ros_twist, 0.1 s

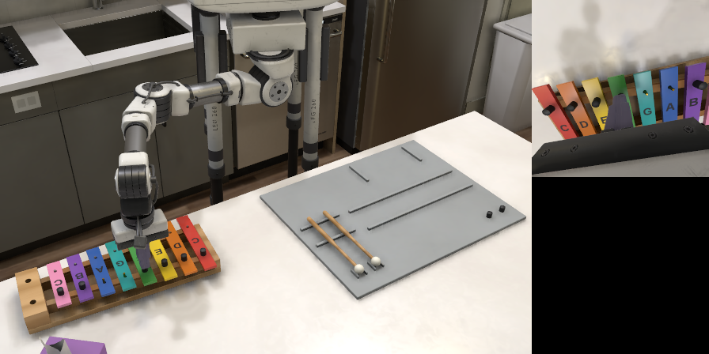R 753 -360 88, 0 -2 -100, 29 -96 2, 0. Base. Camera 1773 -235 1041, -80 12 -59, 15 99 0

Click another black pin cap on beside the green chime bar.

twist: {linear: {x: 0.000, y: 0.000, z: 0.000}, angular: {x: 0.00, y: 0.00, z: 0.00}}
gripper: {position: 0.000}
cmd_vel: {linear: {x: 0.000, y: 0.000}, angular: {z: 0.00}}
